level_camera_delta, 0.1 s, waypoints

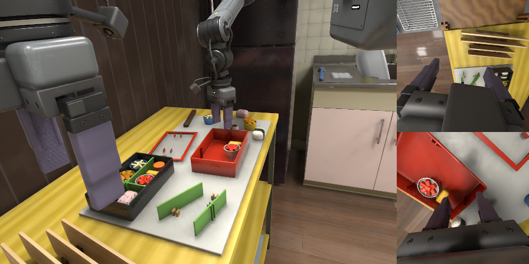R 54 328 789, 0 100 0, -52 0 86, 54. L -131 128 209, 0 100 0, -78 0 62, 94. Base. Camera 1279, -3 41 91, 100 8 0

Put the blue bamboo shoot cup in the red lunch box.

R491503553500499500500 L500500501500501500500 B500500500
